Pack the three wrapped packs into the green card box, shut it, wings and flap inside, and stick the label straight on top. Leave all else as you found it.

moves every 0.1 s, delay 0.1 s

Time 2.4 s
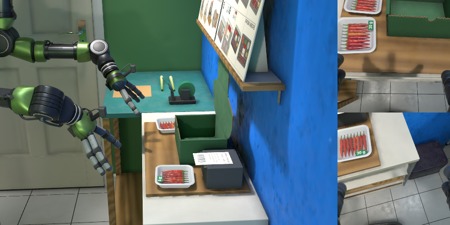C522 R462637515561579493489500401126t500425646i512574647m488574647e343580520 L474637613561579501501500400126t500575645i512426647m488426647e354581625

hold
hold
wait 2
R498499500 L498499500
R498499500
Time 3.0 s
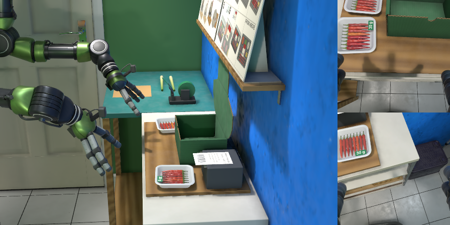C522 R462637515561579493489500401126t500425646i512574647m488574647e343580520 L474637613561579501501500400126t500575645i512426647m488426647e354581625

R498499500
hold
hold
B501500501
B508503505
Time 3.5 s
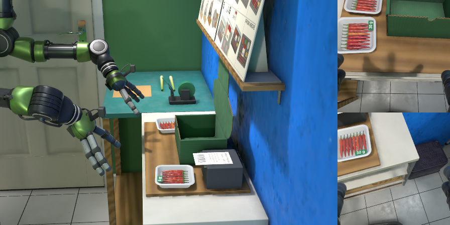C522 R462637515561579493489500401126t500425646i512574647m488574647e342580520 L474637613561579501501500400126t500575645i512426647m488426647e354581625

B521507511
B535511519
B546515525
B552517528
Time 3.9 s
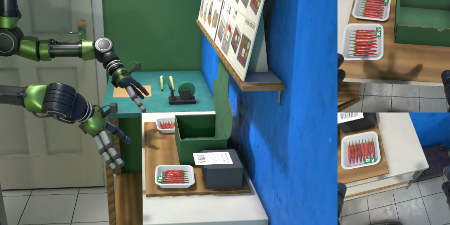C522 R473637521562578496493500400126t500425646i512574647m488574647e352580522 L480636620562579504505500400126t500575645i512426647m488426647e360581627

B553518528
B548516527
B540514523
B528510516
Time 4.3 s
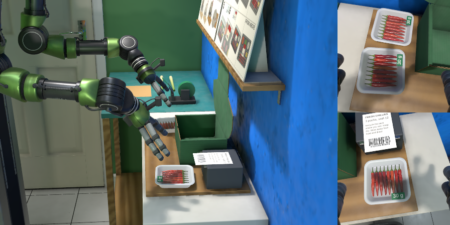C522 R501638539561579500501500400126t500425646i512574647m488574647e378580529 L501638638560579508513500401126t500575645i512426647m488426647e378581634

B514505508
hold
hold
hold
